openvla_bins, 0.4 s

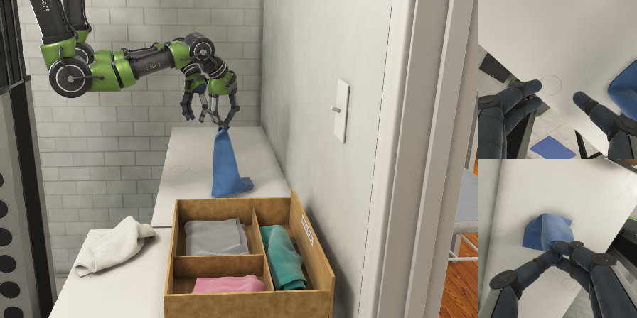R -45 -108 1449, 2 94 34, -86 19 -48, 0, tips 0 -8 144, 12 4 146, -12 4 146. L -153 -149 1731, -1 96 28, 74 20 -64, 38, tips 0 28 146, 12 -28 147, -12 -27 146. Base. Camera 602, 1 -95 -32

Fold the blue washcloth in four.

113 165 109 127 138 131 1 128 128 128 128 128 128 128 128 128 125 134 117 132 125 123 78 128 128 128 128 128 128 128 128 128 128 128 128
